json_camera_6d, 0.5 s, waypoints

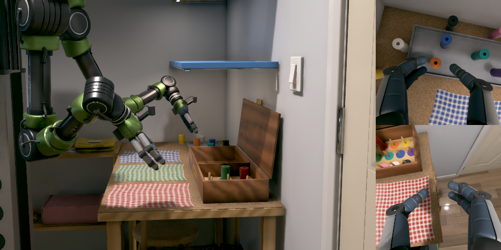R -80 92 1251, 62 78 11, 0 14 -99, 38, tips 0 -29 146, 12 27 146, -12 27 147. L 28 19 2140, 51 84 19, 17 13 -98, 44, tips 0 31 145, 12 -30 147, -12 -30 147. Base. Camera 410, -1 -99 -14
{"right": {"position": [-0.080, 0.092, 1.251], "rotation": [0.784, -0.614, -0.093, -0.004, 0.145, -0.989], "gripper": 0.038, "thumb": [0.000, -0.029, 0.146], "index": [0.012, 0.027, 0.146], "middle": [-0.012, 0.027, 0.147]}, "left": {"position": [0.028, 0.019, 2.140], "rotation": [0.847, -0.526, 0.075, 0.165, 0.127, -0.978], "gripper": 0.044, "thumb": [0.000, 0.031, 0.145], "index": [0.012, -0.030, 0.147], "middle": [-0.012, -0.030, 0.147]}, "base": [0.000, 0.000, 0.000]}

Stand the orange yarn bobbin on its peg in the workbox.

{"right": {"position": [-0.080, 0.092, 1.251], "rotation": [0.784, -0.614, -0.093, -0.004, 0.145, -0.989], "gripper": 0.038, "thumb": [0.000, -0.029, 0.146], "index": [0.012, 0.027, 0.146], "middle": [-0.012, 0.027, 0.147]}, "left": {"position": [0.038, 0.068, 2.151], "rotation": [0.849, -0.522, 0.079, 0.175, 0.137, -0.975], "gripper": 0.044, "thumb": [0.000, 0.031, 0.145], "index": [0.012, -0.030, 0.147], "middle": [-0.012, -0.029, 0.147]}, "base": [0.000, 0.000, 0.000]}
